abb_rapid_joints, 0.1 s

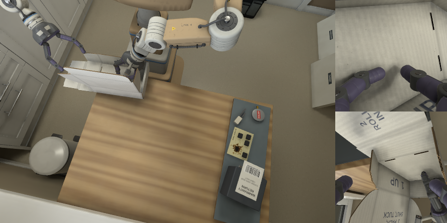R joints 61 74 -75 123 -36 1 -21, 382 -229 921, 36 65 -67, -88 48 0, 98, tips 0 -58 147, 0 57 147. L joints 82 13 -102 103 -46 -24 -106, 374 -28 852, 24 -49 -84, -14 -87 47, 19, tips 0 20 146, 0 -15 144. Torso joints 493. Base. Camera 703 215 1547, -28 -2 -96, -21 98 5
T_ROB_R: MoveAbsJ [61.2,74.3,-75.0,122.6,-36.3,1.0,-20.7], vmax, fine, tool0;
T_ROB_R: g_MoveTo 98.4;
T_ROB_R: Set_thumb [0.0,-57.6,146.5];
T_ROB_R: Set_index [0.0,57.3,146.8];
T_ROB_L: MoveAbsJ [81.7,13.4,-101.8,103.3,-45.8,-24.0,-105.6], vmax, fine, tool0;
T_ROB_L: g_MoveTo 18.5;
T_ROB_L: Set_thumb [0.0,20.1,146.4];
T_ROB_L: Set_index [0.0,-15.1,144.4];
Set_torso [493.1];
Set_base [0.0,0.0,0.0];

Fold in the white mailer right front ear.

T_ROB_R: MoveAbsJ [55.9,75.7,-77.1,125.4,-30.9,-2.1,-24.5], vmax, fine, tool0;
T_ROB_R: g_MoveTo 81.0;
T_ROB_R: Set_thumb [0.0,-51.2,147.0];
T_ROB_R: Set_index [0.0,47.6,147.8];
T_ROB_L: MoveAbsJ [80.1,13.6,-102.7,101.9,-43.9,-24.0,-107.9], vmax, fine, tool0;
T_ROB_L: g_MoveTo 62.4;
T_ROB_L: Set_thumb [0.0,20.2,146.4];
T_ROB_L: Set_index [0.0,-58.2,148.7];
